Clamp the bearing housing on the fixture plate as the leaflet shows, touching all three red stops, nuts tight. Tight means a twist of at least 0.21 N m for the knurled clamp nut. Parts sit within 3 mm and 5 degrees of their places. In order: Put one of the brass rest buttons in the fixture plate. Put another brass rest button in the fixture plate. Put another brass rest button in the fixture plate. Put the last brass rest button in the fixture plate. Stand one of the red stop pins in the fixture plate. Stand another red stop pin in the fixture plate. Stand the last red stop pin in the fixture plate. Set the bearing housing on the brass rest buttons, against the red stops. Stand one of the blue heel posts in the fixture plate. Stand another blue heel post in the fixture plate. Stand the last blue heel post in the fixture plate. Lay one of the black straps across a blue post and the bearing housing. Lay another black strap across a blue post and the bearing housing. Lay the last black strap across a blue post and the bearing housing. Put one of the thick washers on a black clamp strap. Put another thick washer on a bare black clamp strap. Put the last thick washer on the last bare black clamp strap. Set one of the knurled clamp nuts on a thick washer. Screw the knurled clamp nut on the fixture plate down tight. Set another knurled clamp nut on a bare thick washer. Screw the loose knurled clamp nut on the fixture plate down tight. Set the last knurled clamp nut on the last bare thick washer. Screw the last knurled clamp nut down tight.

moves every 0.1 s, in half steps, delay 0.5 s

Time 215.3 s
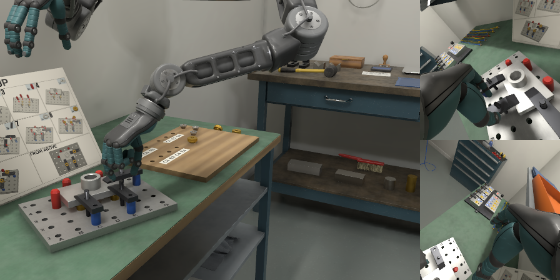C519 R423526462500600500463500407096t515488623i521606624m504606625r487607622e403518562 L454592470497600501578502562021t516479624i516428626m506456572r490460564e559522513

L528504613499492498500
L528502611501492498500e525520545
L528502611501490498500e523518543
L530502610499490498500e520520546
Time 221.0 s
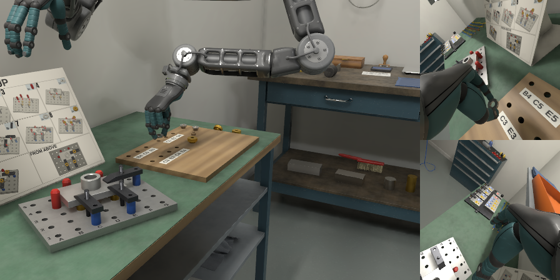C519 R424526462500600500463500407096t515488623i521606624m504606625r487607622e403518562 L464592533500600500565500576010t515471624i516438625m506455563r489457555e571537537

L463488392501512502500e461472453
L463490392501512502500e458472454
L462488390498510501500e452470456
L462488390498510501500e447468459
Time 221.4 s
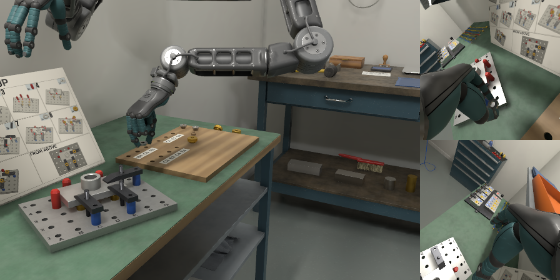C519 R424526462500600500463500407096t515488623i521606624m504606625r487607622e403518561 L457591513500600500571500570010t515471624i516438625m506455563r489457555e567534529

L463488392500510500500
L465492394501510502500
L465510402499510502500
L472530417498510501500
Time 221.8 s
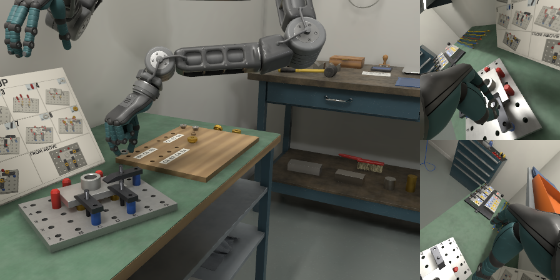C519 R424526462500600500463500407096t515488623i521606624m504606625r487607622e403518561 L448588488500600501577500563010t515471624i516438625m506455563r489457555e555527516

L483540449
L494540479
L501528496
Lt503490497i501510497
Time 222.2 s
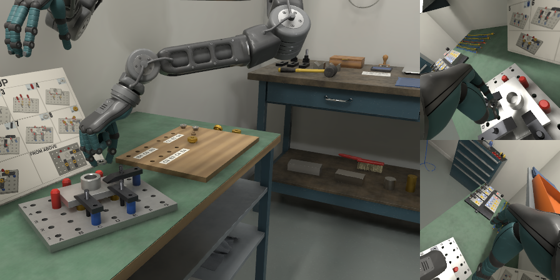C519 R424526462500600500463500407096t515488623i521606624m504606625r487607622e403518562 L441587468500600501581500558010t515471624i516438625m506455563r489457555e546521511

hold
L502500499
hold
hold
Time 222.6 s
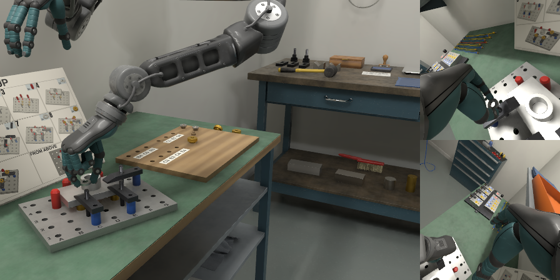C519 R423526462500600500463500407096t515488623i521606624m504606625r487607622e403518562 L436593456500600500584500554010t515471624i516438625m506455563r489457555e533518510

L500502500498500501500
L502504499497500505500
L504508499495500506500
L503510497
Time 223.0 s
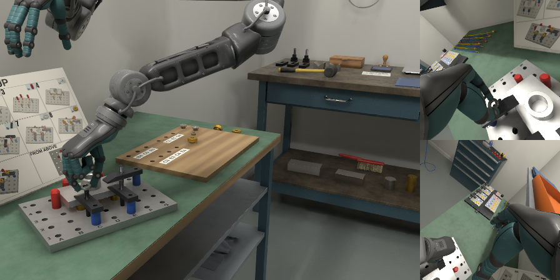C519 R424526462500600500463500407096t515488623i521606624m504606625r487607622e403518562 L436595456500600500584500554010t517471624i516438625m506455563r489457555e533519510

L500510500
L498510501
L500512500t500490498
L500512500
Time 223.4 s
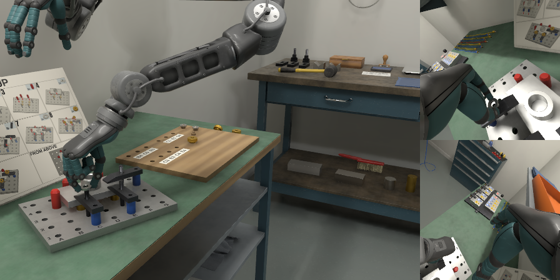C519 R423526462500600500463500407096t515488623i521606624m504606625r487607622e403518562 L436595456498600499584502554010t517471624i516438625m506455563r489457555e533519510

L500512500
L500512500
L500512500
L500510500
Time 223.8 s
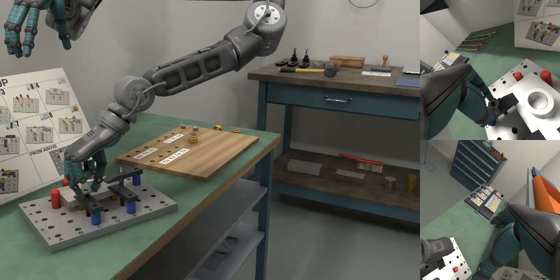C519 R423526462500600500463500407096t515488623i521606624m504606625r487607622e403518562 L437597455497600497584504554009t517471624i516438625m506455563r489457555e533520511

L502508499
L500500500
hold
hold
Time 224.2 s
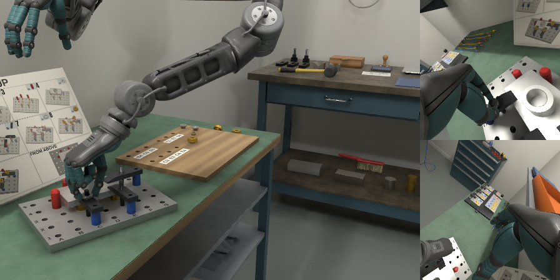C519 R424526462500600500463500407096t515488623i521606624m504606625r487607622e403518562 L436600455497600498584504554010t516471624i516438625m506455563r489457555e531521512

hold
hold
hold
L502498499t501492498i501508498
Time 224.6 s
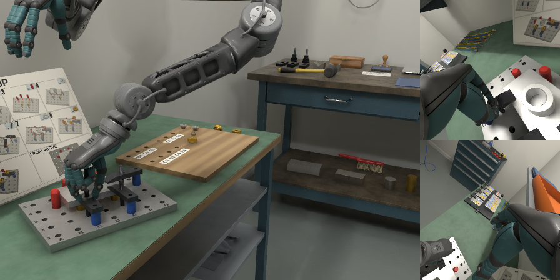C519 R424526462500600500463500407096t515488623i521606624m504606625r487607622e403518562 L436601455497600497584504554009t516471624i516438625m506455563r489457555e531521512

Lt500497499i500503499
L500498500t500501500i500499500
L500496500t500503500i500497500
Lt500505500i500495500
L500496500t500506500i500492500m500499503r500502504
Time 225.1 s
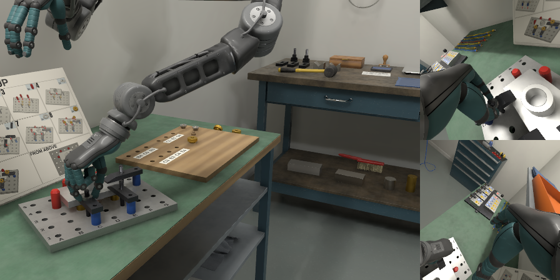C519 R424526462500600500463500407096t515488623i521606624m504606625r487607622e403518562 L436601455497600497584504554010t516471624i516438625m506455563r489457555e531521512

L499484502t500503500i500494500m500502507r501503506
L502468506m500502507r501503507
L510456528502498499500m500501507r501501506
L520456555502494499500t500501500i500499500m500500505r500500504
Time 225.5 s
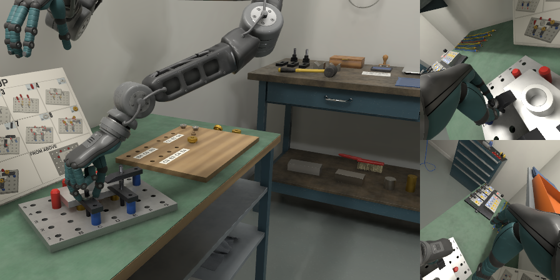C519 R423526462500600500463500407096t515488623i521606624m504606625r487607622e403518562 L437600455497600497584504554013t516474624i515436625m506455563r489457555e532521512

L528472583500492500500m500500502r500499503
L533490601500490500500m500500502
L534502609502490499500
L533502607502490499500e556528536
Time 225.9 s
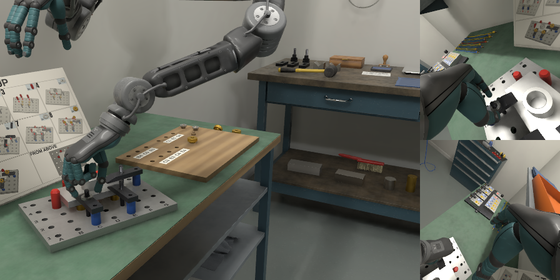C519 R423526462500600500463500407096t515488623i521606624m504606625r487607622e403518562 L437597456497600497584504554020t515478624i515429625m506457569r490460561e534520511

L533502607502492499500e552524537
L535502606502492499500e547524540
L536504608501490498500e542526546
L536504608499490498500e539524547
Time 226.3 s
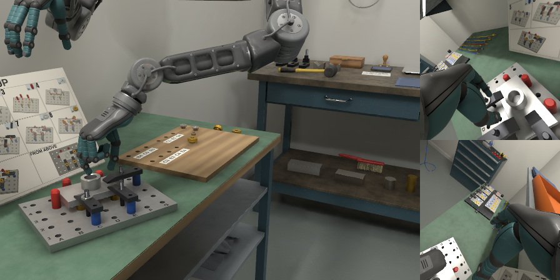C519 R424526462500600500463500407096t515488623i521606624m504606625r487607622e403518562 L442590471497600497581504559021t515478624i515428625m506457573r490460566e549525514

L534502609500492500500
L535502606502492499500
L535502606501490498500
L536502608501490498500e525518551
